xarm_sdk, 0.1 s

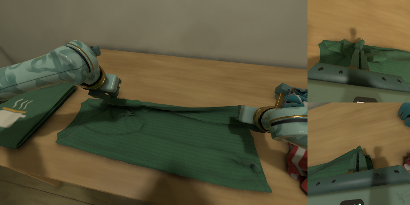R 565 -242 858, 73 0 -68, -1 -100 0, 4. L 517 239 904, 48 2 -88, 1 -100 -1, 3. Base. Head 12 48. Camera 200 16 1245, 66 14 -74, 21 -98 0
right.set_servo_cartesian([564.9, -241.8, 857.9, -179.8, -47.1, -0.6])
right.set_gripper_position(31)
left.set_servo_cartesian([517.5, 239.0, 904.1, -179.1, -28.9, 0.2])
left.set_gripper_position(26)
base.move(0.0, 0.0, 0.0)
head.move(11.9, 47.9)

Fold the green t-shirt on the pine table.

right.set_servo_cartesian([556.1, -242.6, 850.1, -180.0, -48.6, -0.4])
right.set_gripper_position(0)
left.set_servo_cartesian([494.1, 240.1, 882.5, -179.0, -29.3, 0.1])
left.set_gripper_position(42)
base.move(-0.1, 0.0, 0.0)
head.move(12.1, 47.9)
